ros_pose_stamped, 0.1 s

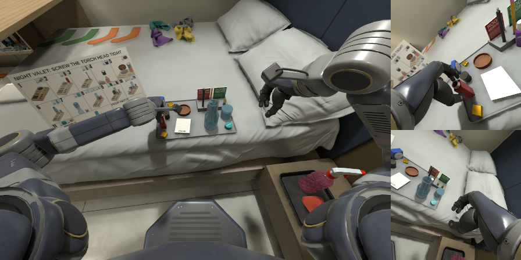R 405 -214 447, 0 0 -100, 100 0 0, 26, tips 15 26 125, 23 67 125, 6 67 125, -10 40 66, -22 39 60. L 520 153 284, 17 2 -98, -98 -10 -17, 40, tips 15 -19 124, 24 -75 126, 6 -74 125, -10 -40 66, -21 -39 59. Base. Head 0 54. Camera 105 0 756, 58 0 -81, 0 -100 0
right_pose: {position: {x: 0.4053, y: -0.2139, z: 0.4467}, orientation: {x: -0.708, y: -0.706, z: 0.001, w: 0.002}}
right_gripper: {position: 0.0260}
right_thumb: {thumb_x: 0.0147, thumb_y: 0.0260, thumb_z: 0.1246}
right_index: {index_x: 0.0233, index_y: 0.0668, index_z: 0.1254}
right_middle: {middle_x: 0.0062, middle_y: 0.0672, middle_z: 0.1247}
right_ring: {ring_x: -0.0099, ring_y: 0.0400, ring_z: 0.0662}
right_little: {little_x: -0.0217, little_y: 0.0393, little_z: 0.0599}
left_pose: {position: {x: 0.5205, y: 0.1533, z: 0.2836}, orientation: {x: -0.739, y: 0.668, z: -0.057, w: 0.066}}
left_gripper: {position: 0.0400}
left_thumb: {thumb_x: 0.0151, thumb_y: -0.0194, thumb_z: 0.1243}
left_index: {index_x: 0.0235, index_y: -0.0746, index_z: 0.1256}
left_middle: {middle_x: 0.0063, middle_y: -0.0741, middle_z: 0.1253}
left_ring: {ring_x: -0.0095, ring_y: -0.0399, ring_z: 0.0659}
left_little: {little_x: -0.0214, little_y: -0.0390, little_z: 0.0592}
base: {forward: 0.0000, left: 0.0000, turn_left: 0.000}
head: {pan: -0.001, tilt: 0.950}

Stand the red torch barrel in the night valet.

right_pose: {position: {x: 0.4054, y: -0.2137, z: 0.4466}, orientation: {x: -0.708, y: -0.706, z: 0.002, w: 0.001}}
right_gripper: {position: 0.0265}
right_thumb: {thumb_x: 0.0145, thumb_y: 0.0261, thumb_z: 0.1247}
right_index: {index_x: 0.0233, index_y: 0.0671, index_z: 0.1255}
right_middle: {middle_x: 0.0062, middle_y: 0.0674, middle_z: 0.1248}
right_ring: {ring_x: -0.0100, ring_y: 0.0400, ring_z: 0.0663}
right_little: {little_x: -0.0213, little_y: 0.0393, little_z: 0.0591}
left_pose: {position: {x: 0.5202, y: 0.1532, z: 0.2690}, orientation: {x: -0.739, y: 0.668, z: -0.057, w: 0.066}}
left_gripper: {position: 0.0404}
left_thumb: {thumb_x: 0.0152, thumb_y: -0.0187, thumb_z: 0.1247}
left_index: {index_x: 0.0235, index_y: -0.0745, index_z: 0.1256}
left_middle: {middle_x: 0.0063, middle_y: -0.0740, middle_z: 0.1253}
left_ring: {ring_x: -0.0097, ring_y: -0.0400, ring_z: 0.0659}
left_little: {little_x: -0.0212, little_y: -0.0390, little_z: 0.0590}
